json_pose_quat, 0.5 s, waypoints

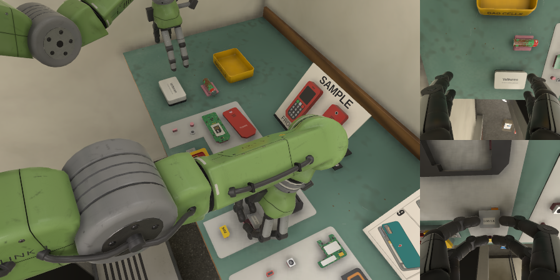R 400 -160 13, -37 0 -93, 0 -100 0, 28, tips 18 -22 130, 18 22 130, -18 10 131, -18 -10 131. L 418 364 106, 0 0 -100, 0 -100 0, 126, tips 18 74 147, 18 -74 147, -18 -74 147, -18 74 147. Base. Camera 234 -349 605, 24 57 -79, 91 -41 -1
{"right": {"position": [0.400, -0.160, 0.013], "rotation": [0.000, 0.982, -0.001, -0.187], "gripper": 0.028, "thumb": [0.018, -0.022, 0.130], "index": [0.018, 0.022, 0.130], "middle": [-0.018, 0.010, 0.131], "ring": [-0.018, -0.010, 0.131]}, "left": {"position": [0.418, 0.364, 0.106], "rotation": [0.000, 1.000, 0.000, -0.001], "gripper": 0.126, "thumb": [0.018, 0.074, 0.147], "index": [0.018, -0.074, 0.147], "middle": [-0.018, -0.074, 0.147], "ring": [-0.018, 0.074, 0.147]}, "base": [0.000, 0.000, 0.000]}

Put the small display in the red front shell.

{"right": {"gripper": 0.013, "thumb": [0.018, -0.018, 0.130], "index": [0.018, 0.019, 0.129], "middle": [-0.018, 0.004, 0.129], "ring": [-0.018, -0.004, 0.129]}, "left": {"position": [0.418, 0.365, 0.105], "rotation": [0.001, 1.000, 0.000, -0.001]}}
